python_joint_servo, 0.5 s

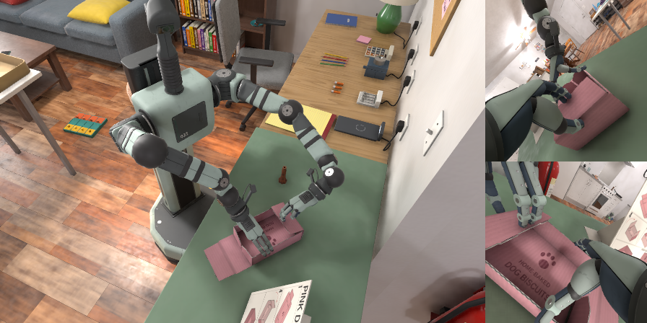R joints 125 10 37 104 31 14 15, 556 -54 46, 2 28 -96, 99 -17 -2, 81, tips 13 -32 88, 18 110 89, 4 111 91, -10 111 87. L joints 94 17 43 42 -38 -71 -71, 584 64 76, -7 -36 -93, 18 91 -36, 44, tips 12 -11 104, 20 -67 105, 5 -68 105, -8 -34 56. Torso joints 624. Base. Camera 910 -441 1043, -49 43 -76, 67 74 0
right.servo_j([2.183, 0.167, 0.651, 1.818, 0.539, 0.247, 0.262])
right.gripper.move(0.081)
right.move_thumb(0.013, -0.032, 0.088)
right.move_index(0.018, 0.110, 0.089)
right.move_middle(0.004, 0.111, 0.091)
right.move_ring(-0.010, 0.111, 0.087)
left.servo_j([1.646, 0.302, 0.743, 0.729, -0.662, -1.245, -1.245])
left.gripper.move(0.044)
left.move_thumb(0.012, -0.011, 0.104)
left.move_index(0.020, -0.067, 0.105)
left.move_middle(0.005, -0.068, 0.105)
left.move_ring(-0.008, -0.034, 0.056)
torso.move(0.624)
base.move(0.000, 0.000, 0.000)

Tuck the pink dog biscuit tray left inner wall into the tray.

right.servo_j([2.163, 0.151, 0.643, 1.824, 0.537, 0.293, 0.265])
right.move_thumb(0.007, -0.025, 0.093)
right.move_index(0.018, 0.100, 0.096)
right.move_middle(0.004, 0.109, 0.091)
right.move_ring(-0.010, 0.110, 0.088)
left.servo_j([1.795, 0.147, 0.385, 0.822, -0.618, -1.070, -1.242])
left.gripper.move(0.031)
left.move_thumb(0.013, -0.015, 0.104)
left.move_index(0.020, -0.058, 0.105)
left.move_middle(0.005, -0.060, 0.104)
left.move_ring(-0.008, -0.034, 0.055)
